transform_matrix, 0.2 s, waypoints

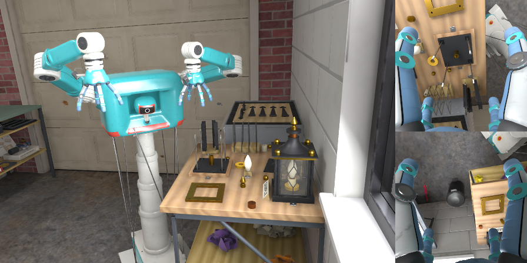R 516 -267 422, 0 0 -100, 0 100 0, 126, tips 0 -73 123, 72 0 123, 0 72 123, -72 0 123. L 435 136 366, 0 0 -100, 0 -100 0, 126, tips 0 73 123, 73 0 123, 0 -73 123, -73 0 123. Base. Camera 1658 -390 645, -88 38 -30, 41 91 -6
right matrix: -1.000 0.000 -0.001 0.516 0.000 1.000 0.002 -0.267 0.001 0.002 -1.000 0.422; gripper: 0.126; thumb: 0.000 -0.073 0.123; index: 0.072 0.000 0.123; middle: 0.000 0.072 0.123; ring: -0.072 0.000 0.123
left matrix: 1.000 0.000 -0.002 0.435 0.000 -1.000 0.001 0.136 -0.002 -0.001 -1.000 0.366; gripper: 0.126; thumb: 0.000 0.073 0.123; index: 0.073 0.000 0.123; middle: 0.000 -0.073 0.123; ring: -0.073 0.000 0.123
base: 0.000 0.000 0.000

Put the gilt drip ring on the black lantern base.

right matrix: -1.000 -0.001 0.000 0.516 -0.001 1.000 0.001 -0.266 0.000 0.001 -1.000 0.422
left matrix: 1.000 0.000 0.001 0.435 0.000 -1.000 0.000 0.136 0.001 0.000 -1.000 0.366
base: 0.009 0.002 -0.030
